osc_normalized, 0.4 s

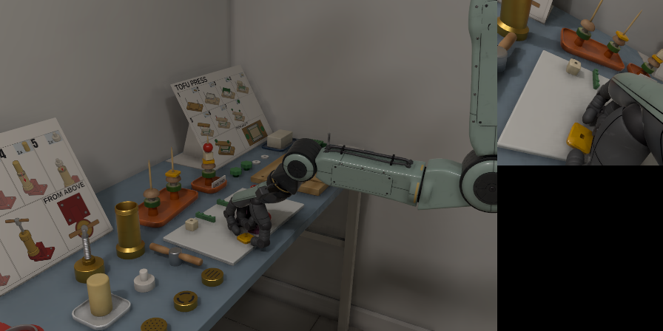R 491 11 7, 5 10 -99, 93 -36 1, 26, tips 22 25 129, 22 87 130, 8 52 89, -13 49 80. Camera 38 876 577, 43 -83 -36, -89 -46 0

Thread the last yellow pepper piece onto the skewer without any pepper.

[0.001, 0.001, 0.006, 0.000, 0.000, 0.000, 0.71, -0.003, 0.033, -0.004, 0.011, -0.048, -0.001, 0.000, 0.000, 0.000, 0.000, 0.000, 0.000]
